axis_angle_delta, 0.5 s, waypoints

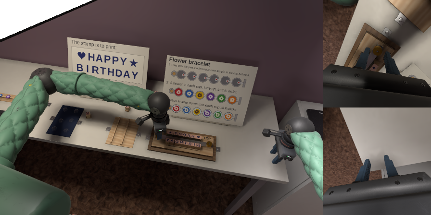R 599 -663 876, 0 0 -100, 100 7 0, 36. L 597 -158 863, 0 -1 -100, 91 40 0, 39. Camera 58 -281 1724, 62 13 -78, 24 -97 3

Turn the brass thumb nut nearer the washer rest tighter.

right position: 0.0 0.0 0.0
left position: 0.1 0.0 -1.6; rotation: 0.11 0.11 -0.99 0.5
